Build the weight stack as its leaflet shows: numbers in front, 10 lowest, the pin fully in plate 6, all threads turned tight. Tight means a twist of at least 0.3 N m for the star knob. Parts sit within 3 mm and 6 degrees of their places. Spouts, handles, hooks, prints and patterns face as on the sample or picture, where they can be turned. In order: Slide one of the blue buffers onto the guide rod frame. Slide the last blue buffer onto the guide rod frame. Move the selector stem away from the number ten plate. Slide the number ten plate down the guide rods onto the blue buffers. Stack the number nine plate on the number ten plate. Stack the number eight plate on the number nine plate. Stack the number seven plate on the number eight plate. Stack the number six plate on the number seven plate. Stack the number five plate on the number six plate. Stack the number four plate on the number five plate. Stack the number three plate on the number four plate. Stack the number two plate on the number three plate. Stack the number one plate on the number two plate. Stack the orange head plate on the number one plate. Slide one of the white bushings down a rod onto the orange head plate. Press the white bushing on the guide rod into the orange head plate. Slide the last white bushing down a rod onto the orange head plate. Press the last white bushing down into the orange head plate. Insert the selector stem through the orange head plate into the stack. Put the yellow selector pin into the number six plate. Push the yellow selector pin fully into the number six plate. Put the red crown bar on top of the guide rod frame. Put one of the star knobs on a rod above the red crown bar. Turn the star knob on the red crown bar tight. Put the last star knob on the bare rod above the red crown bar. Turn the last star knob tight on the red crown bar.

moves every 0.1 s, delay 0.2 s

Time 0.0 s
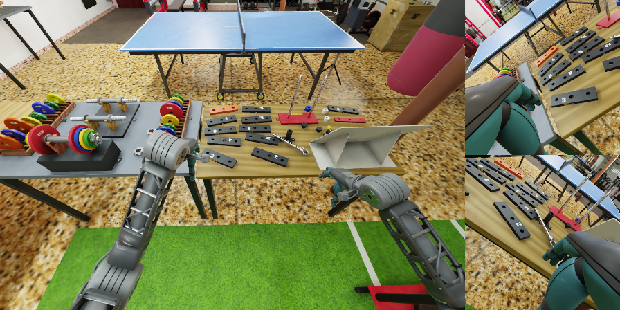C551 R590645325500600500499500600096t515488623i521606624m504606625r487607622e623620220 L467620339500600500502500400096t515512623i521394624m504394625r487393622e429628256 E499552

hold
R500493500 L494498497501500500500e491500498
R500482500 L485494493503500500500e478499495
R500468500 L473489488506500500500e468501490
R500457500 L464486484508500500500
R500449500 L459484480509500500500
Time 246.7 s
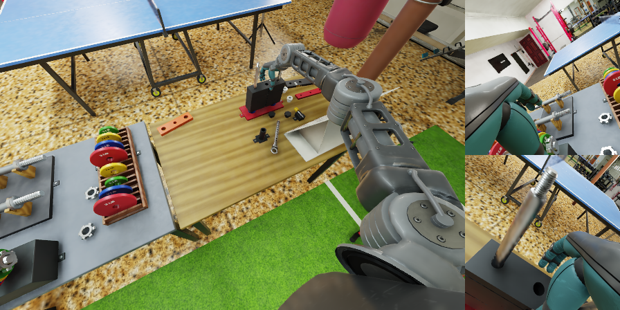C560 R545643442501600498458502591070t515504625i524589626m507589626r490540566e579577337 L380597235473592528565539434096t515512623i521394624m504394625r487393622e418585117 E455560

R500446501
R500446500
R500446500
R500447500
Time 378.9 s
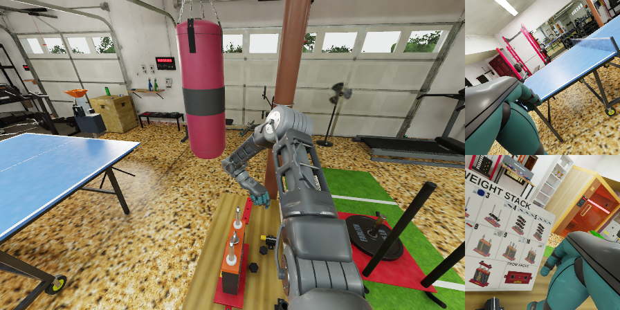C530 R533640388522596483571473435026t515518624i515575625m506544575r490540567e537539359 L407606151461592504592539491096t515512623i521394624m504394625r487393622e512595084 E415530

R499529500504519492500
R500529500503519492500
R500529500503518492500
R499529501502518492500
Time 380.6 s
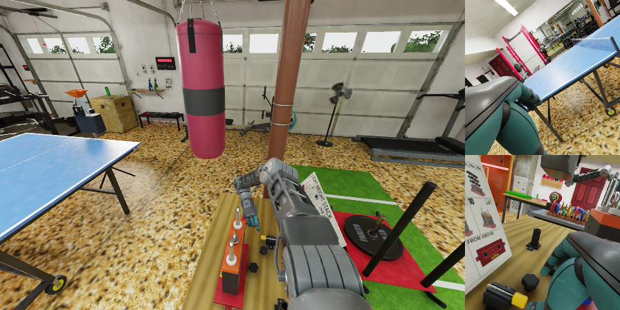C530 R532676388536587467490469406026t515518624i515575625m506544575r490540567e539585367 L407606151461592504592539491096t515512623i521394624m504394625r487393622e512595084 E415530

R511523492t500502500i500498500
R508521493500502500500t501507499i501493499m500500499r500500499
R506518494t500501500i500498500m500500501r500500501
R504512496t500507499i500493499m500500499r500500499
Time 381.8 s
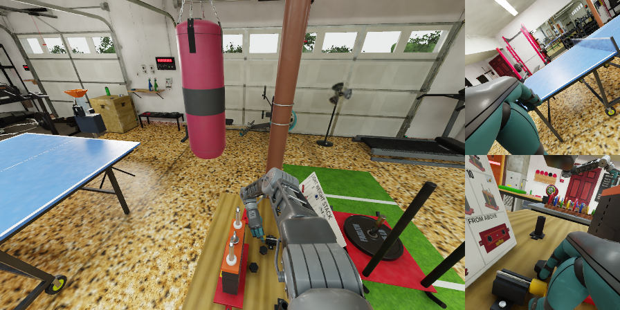C530 R539690383534587465484469406019t515523624i515570625m506543574r490540566e541594366 L407606151461592504592539491096t515512623i521394624m504394625r487393622e512595084 E415530

Rt500505500i500495500
Rt500504500i500495500
Rt500505500i500494500
Rt500503499i500496499
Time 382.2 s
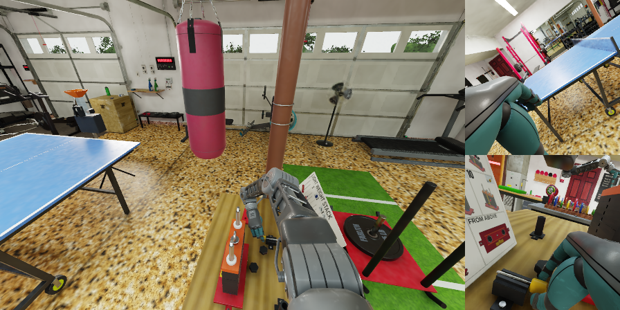C530 R539690383534587465484469406008t515530625i515564626m506543574r490540566e541594366 L407606151461592504592539491096t515512623i521394624m504394625r487393622e512595084 E415530

Rt501509497i502490497m500500498r500500498
Rt502515494i503485494m500500497r500500497
Rt502517494i503484494m500500497
Rt501518494i502483494m500500497r500500497
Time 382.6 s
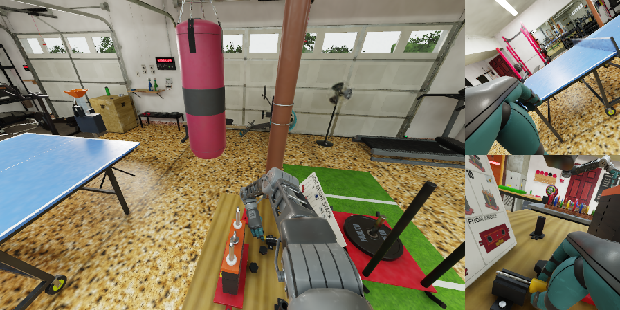C530 R539690383534587465484469406006t515532624i516562626m506543573r490540565e541594366 L407606151461592504592539491096t515512623i521394624m504394625r487393622e512595084 E415530

Rt501517495m500500497r500500497
Rm500500497
Rm500500497r500500497
hold
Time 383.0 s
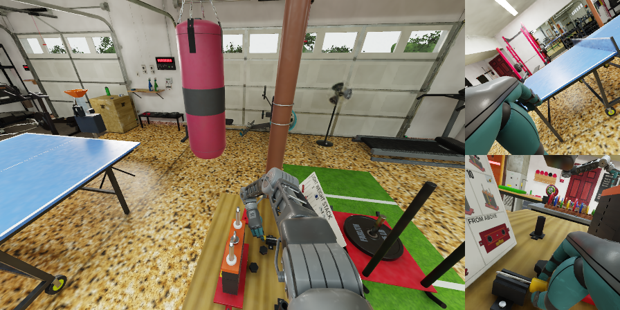C530 R539690383534587465484469406005t515532624i515562625m507544570r490541562e541594366 L407606151461592504592539491096t515512623i521394624m504394625r487393622e512595084 E415530

R500498500m500500497r500501497
R500488501
R500475501m500500497r500501498
R500460501
R500450500501500500500
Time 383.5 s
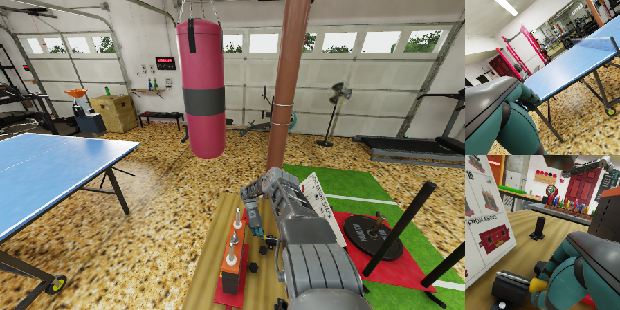C530 R539689383534587465484469406005t515532624i515562625m507544566r490541557e541592366 L407606151461592504592539491096t515512623i521394624m504394625r487393622e512595084 E415530

R500444500m500501499r500501499
R500443500502500500500
R500442500502500499500
R500442500502501499500
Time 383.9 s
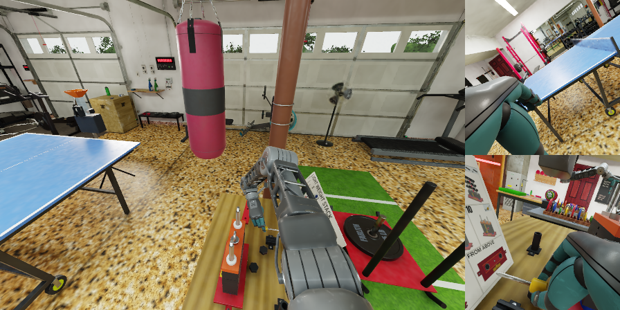C530 R539670383534588467484471406005t515532624i515562625m507544564r490542556e537570368 L407606151461592504592539491096t515512623i521394624m504394625r487393622e512595084 E415530

R499442499502501499500
R499442499502500500500
R498443499502500500500
R495444497502500499500
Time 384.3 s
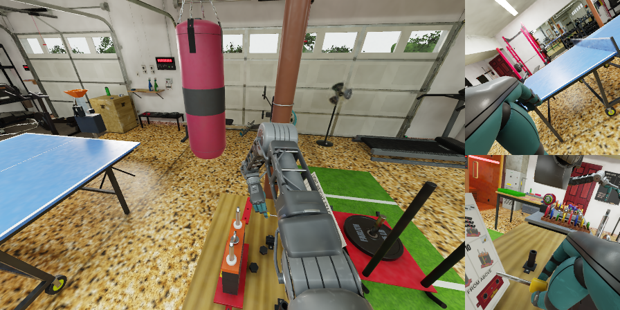C530 R538647383535589470483474405006t515532624i515562625m507545563r490543556e532548362 L407606151461592504592539491096t515512623i521394624m504394625r487393622e512595084 E415530

R487446493502500499500
R478450489503500499500
R467459484503501499500
R459469480503501499500e495476479
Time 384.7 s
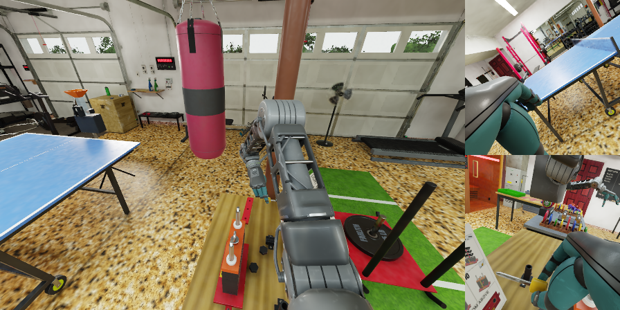C530 R536624382535590474483478404006t515532624i515562625m507545563r490543556e530530353 L407606151461592504592539491096t515512623i521394624m504394625r487393622e512595084 E415530

R453481477502500499500e507486488
R450490476502500500500e518495497
R449496475502500500500e522504505
R448499475502501500500e520511511
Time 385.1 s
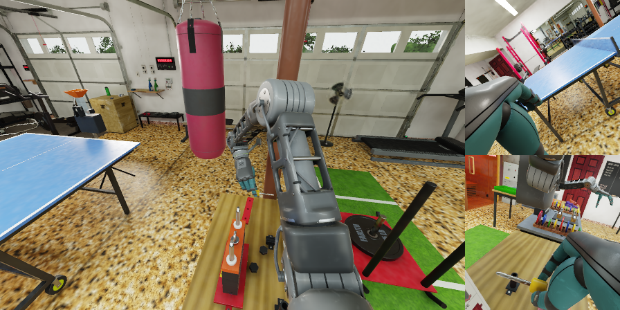C530 R520610375536590478483483403006t515532624i515562625m507545563r490543556e529520345 L407606151461592504592539491096t515512623i521394624m504394625r487393622e512595084 E415530

R448502475503501500500e509514513
R449506476503501500500
R451514476503501500500
R455524478503501500500
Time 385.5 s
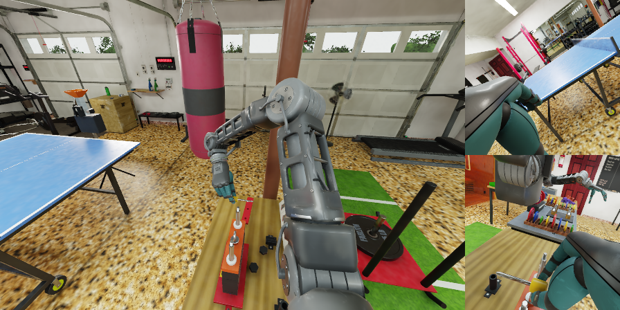C530 R499609365537591481482487402006t515532624i515562625m507545563r490543556e536523348 L407606151461592504592539491096t515512623i521394624m504394625r487393622e512595084 E415530

R463536482503500500500
R473546487503500500500
R483554492503501500500
R491556495503501500500
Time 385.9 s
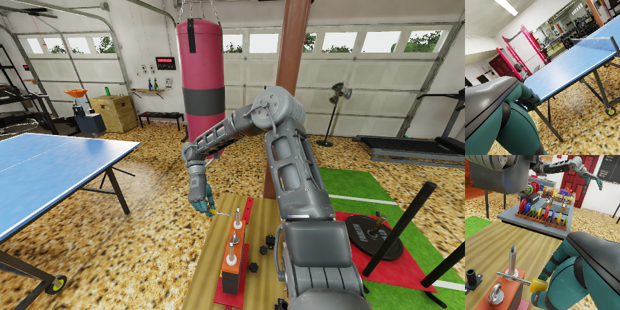C530 R482616357538591484482491402006t515532624i515562625m507545563r490543556e526528351 L407606151461592504592539491096t515512623i521394624m504394625r487393622e512595084 E415530

R497557498503500500500
R499557499503500500500e484530511
R500557500503500501500e484532510
R500555500503500501500e485531508
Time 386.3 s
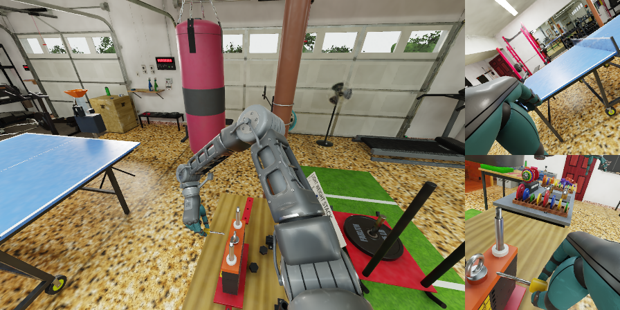C530 R476638354539591488481495402006t515532624i515562625m507545563r490543556e518540357 L407606151461592504592539491096t515512623i521394624m504394625r487393622e512595084 E415530

R500547500e488528506
R500537500502500500500e491525505
R500528500e492520503
R500522500
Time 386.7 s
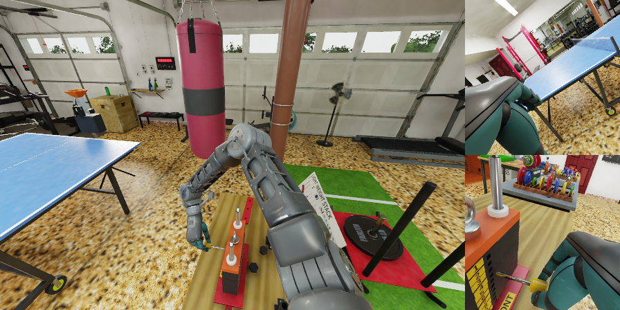C530 R476663354539592491482499402006t515532624i515562625m507545563r490543556e512553361 L407606151461592504592539491096t515512623i521394624m504394625r487393622e512595084 E415530

R499512500
R500504500
hold
hold
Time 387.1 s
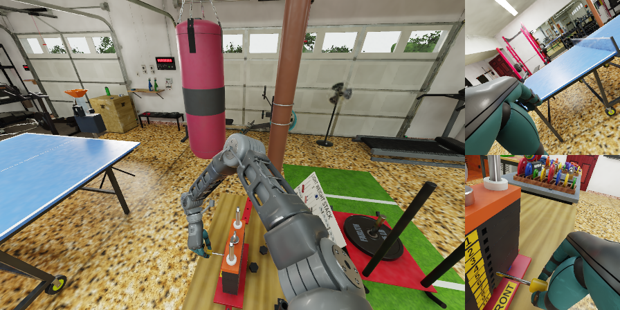C530 R476672354539592493482500402006t515532624i515562625m507545563r490543556e509560362 L407606151461592504592539491096t515512623i521394624m504394625r487393622e512595084 E415530

R501500500500501499500
R503501500499502498500
R504501500499502497500
R505500500500502497500
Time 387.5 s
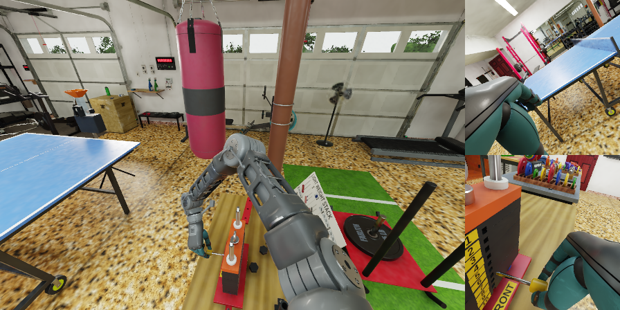C530 R476672354539592493481500402006t515532624i515562625m507545563r490543556e509560362 L407606151461592504592539491096t515512623i521394624m504394625r487393622e512595084 E415530

R506500499500501498500
R506500499
R507500499
R506500499
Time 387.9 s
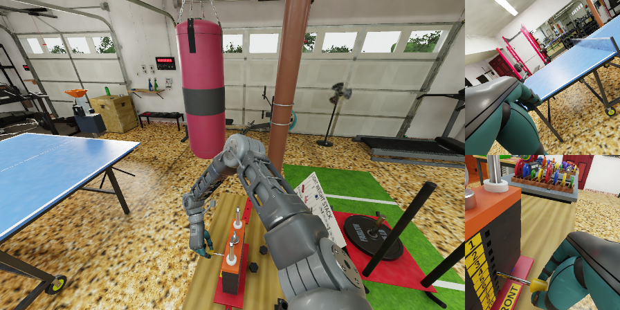C530 R478672354542590491479500402006t515532624i515562625m507545563r490543556e509560362 L407606151461592504592539491096t515512623i521394624m504394625r487393622e512595084 E415530

R506500499
R506500499
R506500499
R506500499
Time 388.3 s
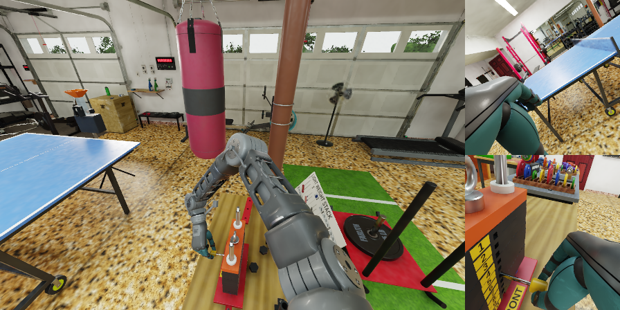C530 R481672353542590491479500402006t515532624i515562625m507545563r490543556e511559362 L407606151461592504592539491096t515512623i521394624m504394625r487393622e512595084 E415530

R506500499
R506500499
R506500499
R506500499
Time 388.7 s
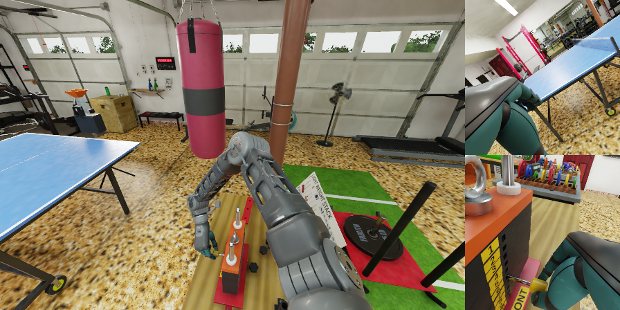C530 R483672353542590491479500402006t515532624i515562625m507545563r490543556e513558362 L407606151461592504592539491096t515512623i521394624m504394625r487393622e512595084 E415530

R506500499
R507500499
Rt504517495
hold
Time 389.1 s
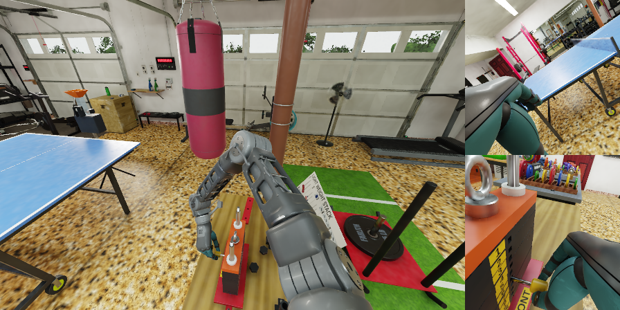C530 R485672352542590491479500402006t514533624i515562625m507545563r490543556e514558363 L407606151461592504592539491096t515512623i521394624m504394625r487393622e512595084 E415530

hold
R501500500500500500500
hold
hold
hold
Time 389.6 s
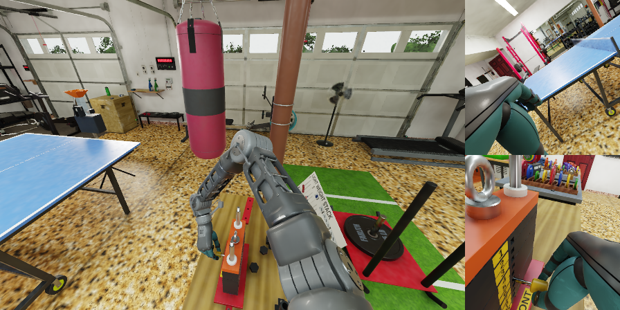C530 R486672352542590491479500402006t514533624i515562625m507545563r490543556e514557363 L407606151461592504592539491096t515512623i521394624m504394625r487393622e512595084 E415530

R500500500
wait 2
R501500500
Rt502513496i502486496
Rt501505499i501495499
Rt500499500i500501500
Rt500497500i500503500
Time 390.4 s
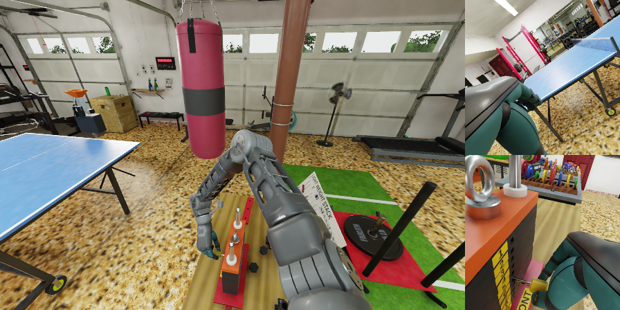C530 R486672352542590491479500402006t515532624i515562626m507545563r490543556e514557363 L407606151461592504592539491096t515512623i521394624m504394625r487393622e512595084 E415530

Rt501495500i500504500
hold
Rt500497500m500500502r500499502
Rm500499506r500499505
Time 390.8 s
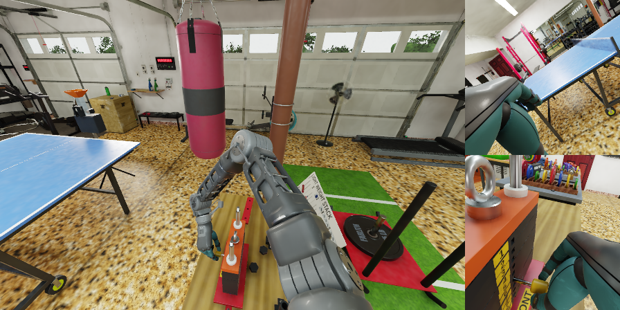C530 R486672352542590491479500402012t515528624i515566626m507545563r490543556e514557363 L407606151461592504592539491096t515512623i521394624m504394625r487393622e512595084 E415530

R499500500m500498507r500497506
R492501501m500499506r500498506
R486501503500500499500m499501504r500499505
R486500509m499501503r500500504
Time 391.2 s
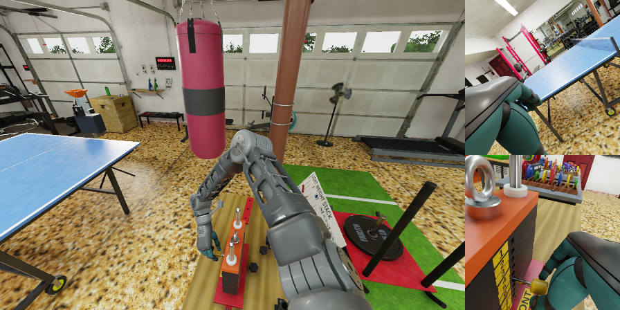C530 R486672352542590491479500402014t515527624i515567626m507543569r490540561e514557363 L407606151461592504592539491096t515512623i521394624m504394625r487393622e512595084 E415530

R491498514
R500498514m500500502
R507499509
R512500502
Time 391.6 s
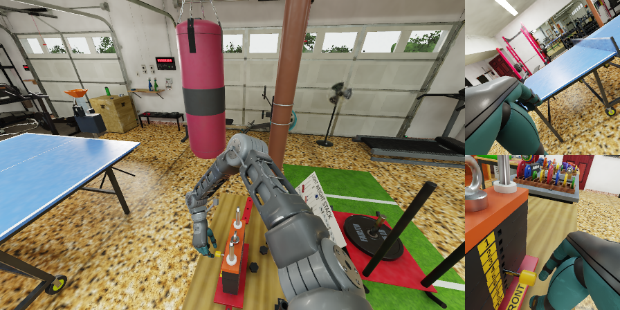C530 R481672356543590491479500402014t515527624i515567626m506544573r490540566e511560362 L407606151461592504592539491096t515512623i521394624m504394625r487393622e512595084 E415530

R513500499m500500501
R517501497
R518501497
R518501497i501498499
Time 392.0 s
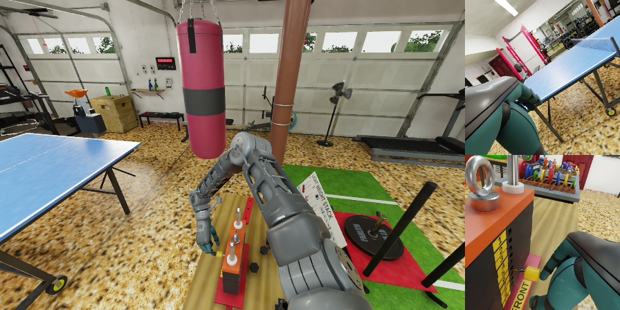C530 R484671358542590491478500402015t515527624i514568626m506544574r490540566e514559363 L407606151461592504592539491096t515512623i521394624m504394625r487393622e512595084 E415530

R516501498
R516501497i501497499
R516501497
R517500497
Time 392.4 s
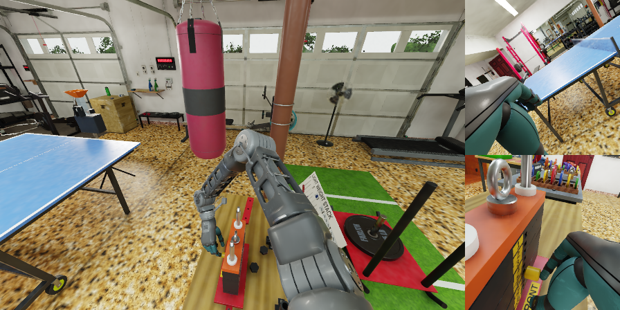C530 R489671357542590491478500402015t515526624i514569625m506544574r490540566e517557363 L407606151461592504592539491096t515512623i521394624m504394625r487393622e512595084 E415530

R520501497
R520502496i501495499
Ri502494499
R519504496i502492499
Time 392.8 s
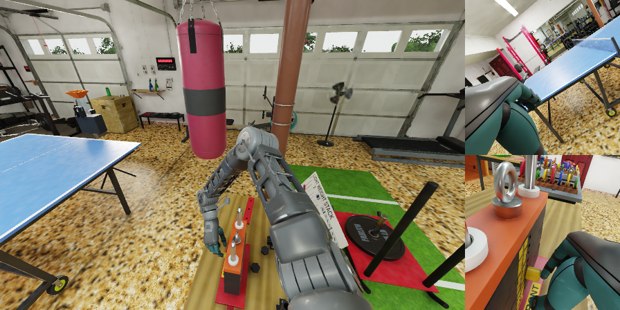C530 R491671357540591491477500403016t515526624i514571626m506544574r490540566e519555363 L407606151461592504592539491096t515512623i521394624m504394625r487393622e513595084 E415530

hold
R518504496i502491499
R512504497i503490499
R504504499t500494500i503495499
R497501499t500493500i503498499
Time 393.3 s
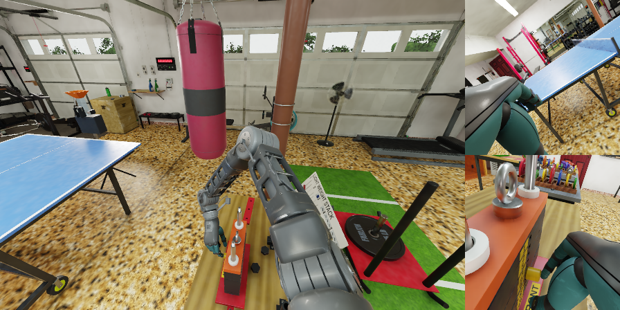C530 R491671356539591491476500403016t515526624i514571626m506544574r490540566e520555363 L407606151461592504592539491096t515512623i521394624m504394625r487393622e513595084 E415530

R491496499i503500499
R487484496
R485475493i499504500
R487474492i498505501
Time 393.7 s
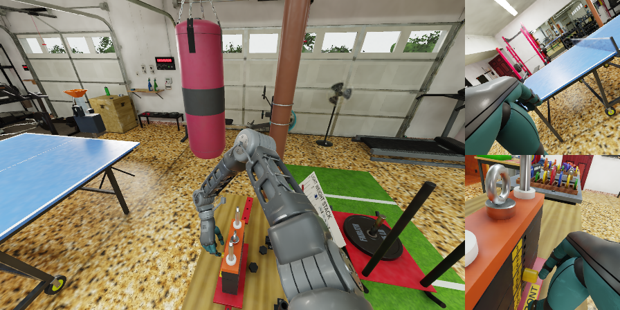C530 R488670356542590490478500402021t515520624i517569625m506544574r490540566e517557363 L408606151461592504592539491096t515512623i521394624m504394625r487393622e512595084 E415530

R492479493
R496488495
hold
R500500500
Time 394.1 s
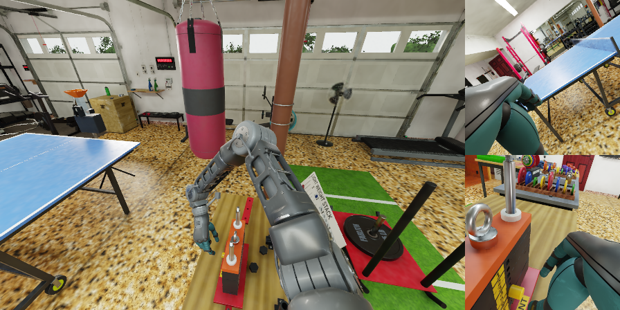C530 R483661354542590491479500402024t515520624i516574626m506544574r490540566e516550361 L407606151461592504592539491096t515512623i521394624m504394625r487393622e512595084 E415530

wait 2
Rt500497501i500504501m500500503
Rt500488501i501513501m499502518
Rt500477500i504523500m498522540
Rt501473498i507525498m498547546
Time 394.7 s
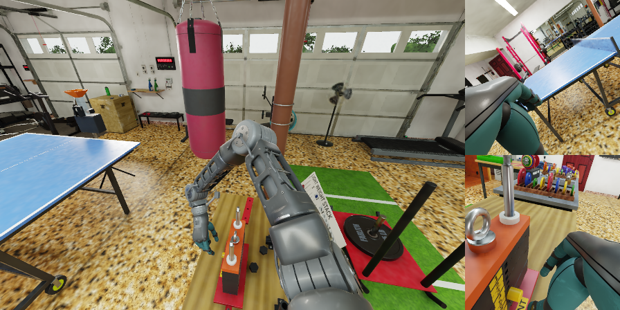C530 R483660353542590491479500402025t515519625i515575626m506543575r490540566e516549361 L407606151461592504592539491096t515512623i521394624m504394625r487393622e512595084 E415530

Rt501480497i504516498m500558530
Ri505509498m502537510
Rt500496499m502521500
hold
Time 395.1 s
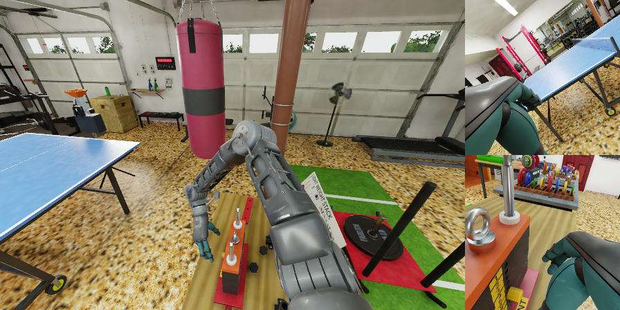C530 R483660353542590491479500402094t515490623i521603625m504594626r490540566e516549361 L407606151461592504592539491096t515512623i521394624m504394625r487393622e512595084 E415530

hold
R490496502500504501500t500509502i500494501m500495500
R479492505501508502500t500517502i500485501m500488500
R470488510501513504500t500516501i500486501m500488500
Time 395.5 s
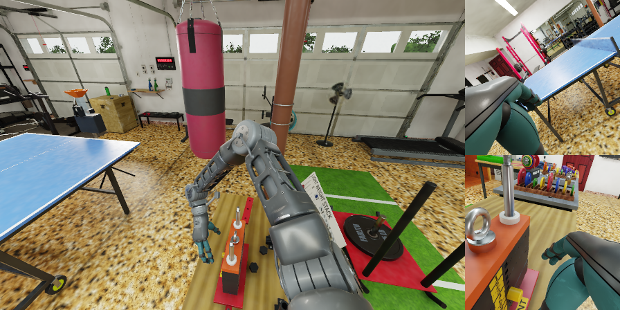C530 R483660353542590491479500402096t515488623i524606624m506606625r490540566e516549361 L407606151461592504592539491096t515512623i521394624m504394625r487393622e512595084 E415530

R468488513501517505500t500511500i500489500m500488500
R472489517502519505500t500503500i500496500m500490500
R480492520503519505500t500503500i500496500m500495500
R489496524503519505500t500502500i500501500m501500500
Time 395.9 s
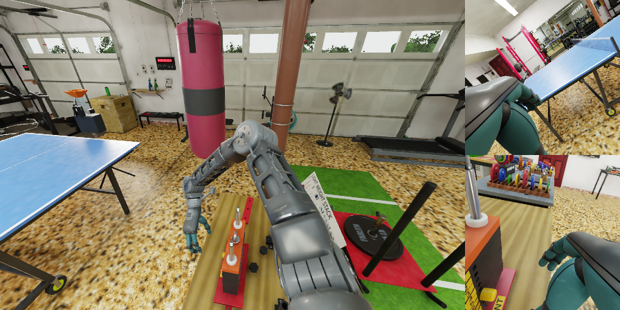C530 R471655357535592484459500409069t515506625i524589626m506591625r490540566e517550361 L407606151461592504592539491096t515512623i521394624m504394625r487393622e512595084 E415530

R498500526503520504500t500507500i500499500m501500500r500500499
R509505529503520504500t500501500i500498500m500498500r500501500
R517508532503519504500t500504500m500496500
R526511536504519504500t500498500m500498500r500500501
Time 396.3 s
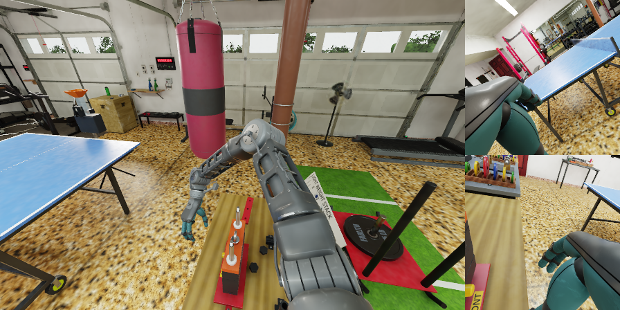C530 R467654367525595480436500423063t515510625i524588626m507588625r490540565e522550362 L407606151461592504592539491096t515512623i521394624m504394625r487393622e512595084 E415530

R532513538505519504500
R536515539505519503500
R537516539504519503500
R537516539505519502500
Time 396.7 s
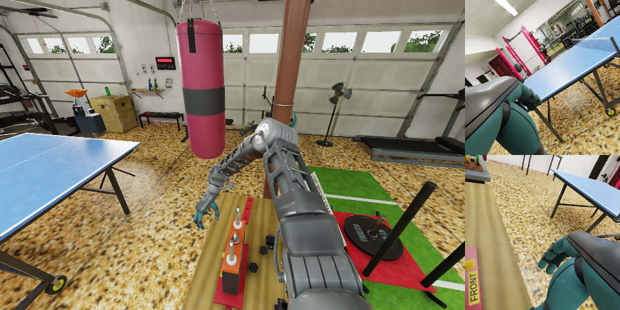C530 R477659382513597480418500443061t515509625i524586626m507585625r490540566e531549363 L407606151461592504592539491096t515512623i521394624m504394625r487393622e512595084 E415530

R537515539505519502500
R537515539505519502500
R536516539505520501500
R536515539506520501500
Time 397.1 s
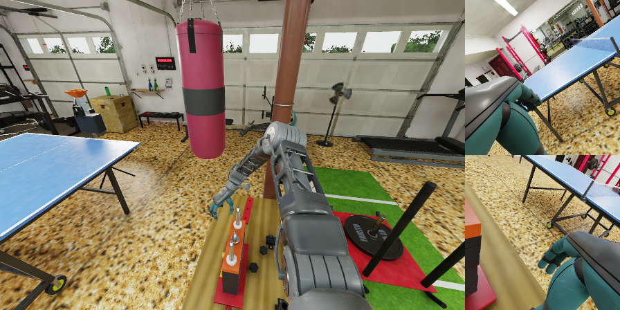C530 R492665397505599484405500467062t515509625i524585626m507585625r490540566e538552364 L407606151461592504592539491096t515512623i521394624m504394625r487393622e512595084 E415530

R536515538506519500500
R536515539506519500500
R536516538506519500500
R534515538506519500500
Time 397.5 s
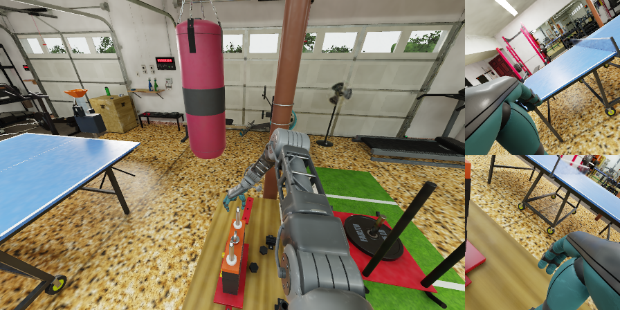C530 R507671413501600490400500494062t515508625i524585626m507585625r490540566e542556365 L407606151461592504592539491096t515512623i521394624m504394625r487393622e512595084 E415530

R532514535505517499500
R525511528504514499500
R518508520503510499500
R510505511
